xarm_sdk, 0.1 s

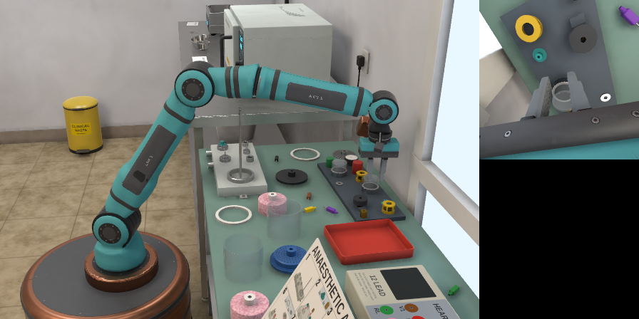R 915 -39 96, 0 1 -100, -100 -10 0, 25. Base. Camera 685 -1605 849, -11 90 -41, 99 11 -1
arm.set_servo_cartesian([915.2, -38.8, 95.7, 179.8, 0.5, -84.4])
arm.set_gripper_position(194)
base.move(0.0, 0.0, 0.0)

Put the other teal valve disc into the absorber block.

arm.set_servo_cartesian([946.2, -57.2, 73.0, 180.2, 0.0, -84.0])
base.move(0.1, 0.0, 0.0)
